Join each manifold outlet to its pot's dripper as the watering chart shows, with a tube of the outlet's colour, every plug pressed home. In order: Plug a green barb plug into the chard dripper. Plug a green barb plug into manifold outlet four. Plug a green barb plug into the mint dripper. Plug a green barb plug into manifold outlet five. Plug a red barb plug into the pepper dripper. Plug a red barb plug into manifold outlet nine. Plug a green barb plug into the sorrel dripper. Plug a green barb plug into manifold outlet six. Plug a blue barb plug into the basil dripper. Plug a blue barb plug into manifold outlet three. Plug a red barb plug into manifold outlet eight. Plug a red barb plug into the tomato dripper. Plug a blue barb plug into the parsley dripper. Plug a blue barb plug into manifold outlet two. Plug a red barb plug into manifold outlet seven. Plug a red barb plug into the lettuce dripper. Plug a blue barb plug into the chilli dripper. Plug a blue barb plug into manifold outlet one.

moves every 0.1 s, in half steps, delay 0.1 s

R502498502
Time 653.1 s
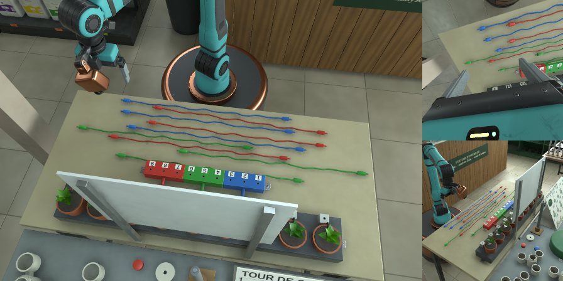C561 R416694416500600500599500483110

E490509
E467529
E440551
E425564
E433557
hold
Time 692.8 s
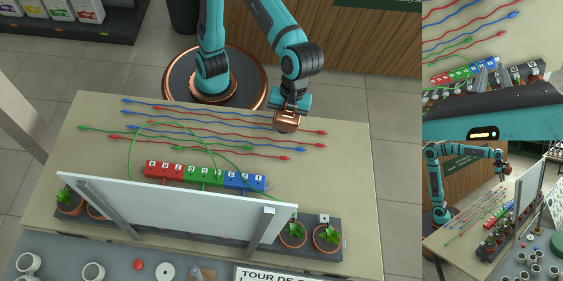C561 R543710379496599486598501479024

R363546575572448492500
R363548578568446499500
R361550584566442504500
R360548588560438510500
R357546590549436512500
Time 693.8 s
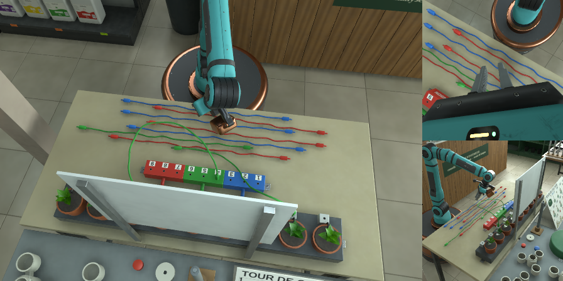C561 R483731412470587539579499562024

R412552411500454503500
R447544378500462503500
R472536378499474501500
R484524404498484501500
R490514442
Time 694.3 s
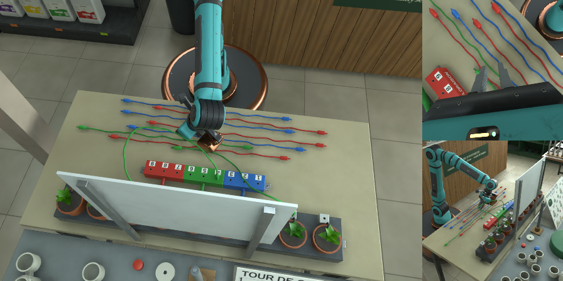C561 R470740391461587530560499580024

R493506470498496501500
hold
hold
hold
hold
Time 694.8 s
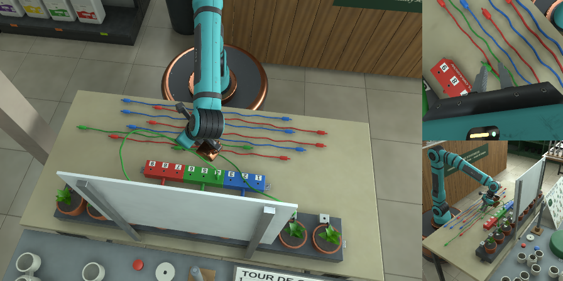C561 R469741387460587529559500581024

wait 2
R496502498500486500500
R490504493500472500500
R487508492500458500500
R486508492500450500500
R485508494500446500500
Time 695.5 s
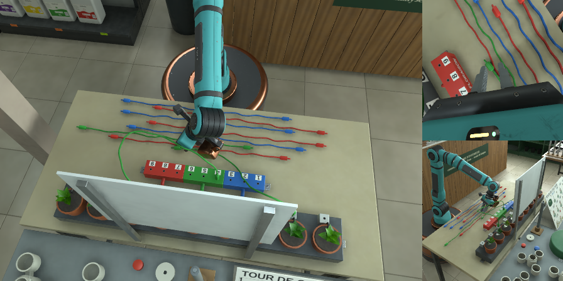C561 R467743385455587521541500591024

R484508494500446500500
R480516492498450501500
R479526491498454500500
R484540493498468500500
R493546495500484500500
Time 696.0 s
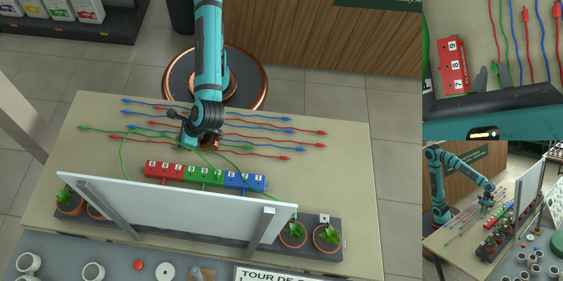C561 R463748384450587503505500600024

R499536486
R499518480
R499504482
hold
R500498498
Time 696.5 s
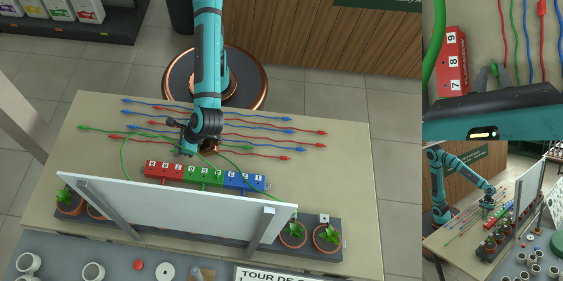C561 R463753380450587502504500600024

hold
hold
hold
hold
hold
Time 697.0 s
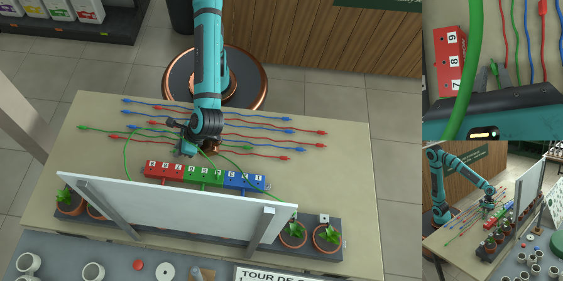C561 R463753380450587502504500600024

R504502502
R506506502
hold
R502502502500500500475
hold
hold
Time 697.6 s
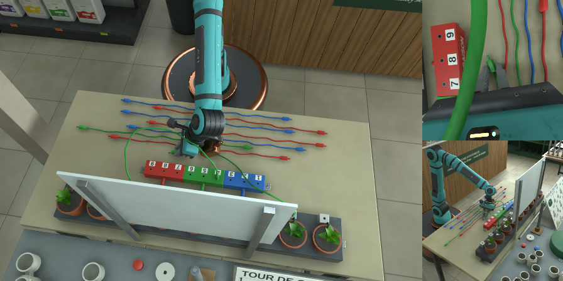C561 R464754380450587502504500600015

hold
hold
hold
hold
hold
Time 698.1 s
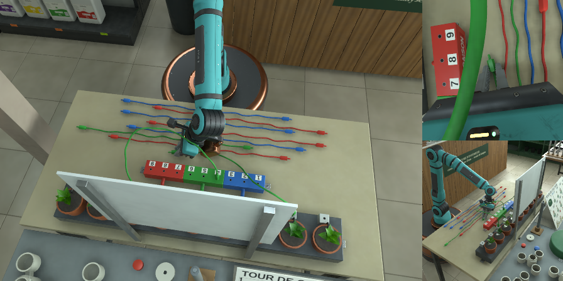C561 R464754380450587502504500600015

hold
R500494504
R504468512500502496500
R509436526500506490500
R520412557497520476500
R532408589494532460500
R544412605490544447500
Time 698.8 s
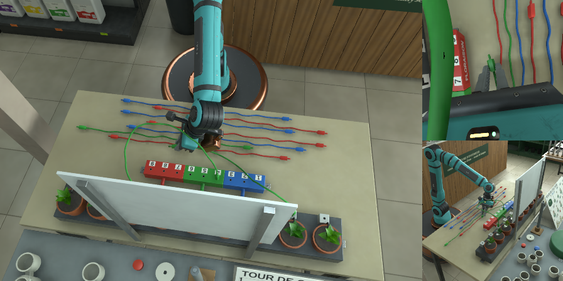C561 R466744386458590504510500599014

R552414600486550439500
R560410565481552436500
R567406524476552436500
R567410479471552438500
R561418447466552441500
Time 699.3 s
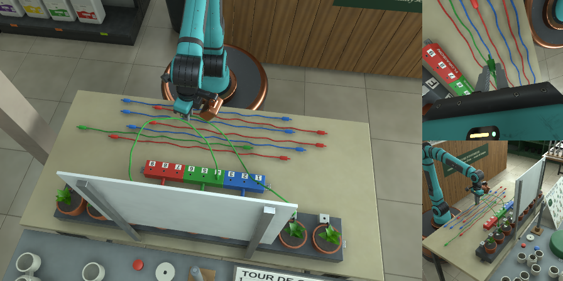C561 R479724401502600498546501589014

R550432421459552445500
R538444406455552448500
R524462396451554452500
R516478389446554454500
R508496381441554460500
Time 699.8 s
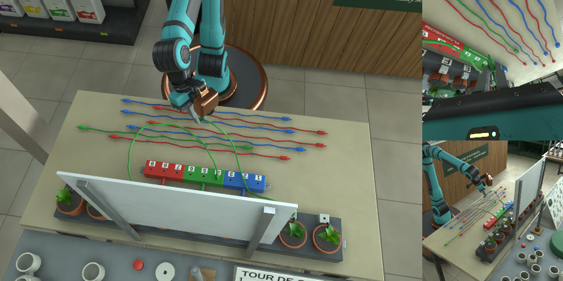C561 R488712382532586461577500564014

R501512377440552466500
R498536389445548474500
R497558405454540479500
R498580433466530487500
R498594456477520493500
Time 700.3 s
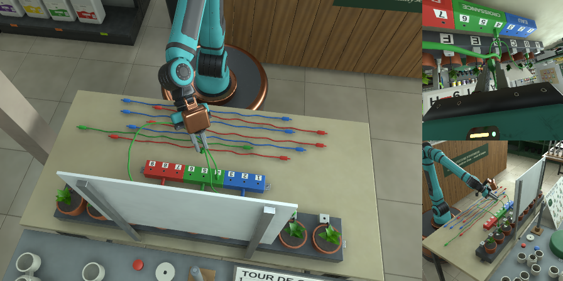C561 R489718358529556422594500534014

R498596476
R500586487
R500558494
R501530498
R500510500
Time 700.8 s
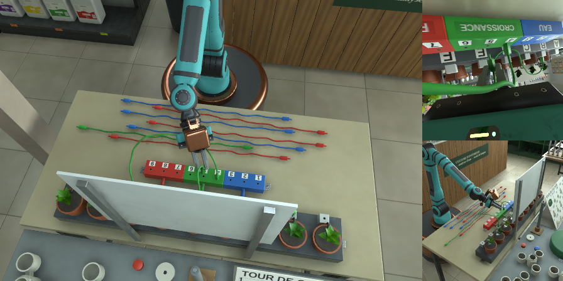C561 R489736353524549417596500528014

hold
hold
hold
hold
hold
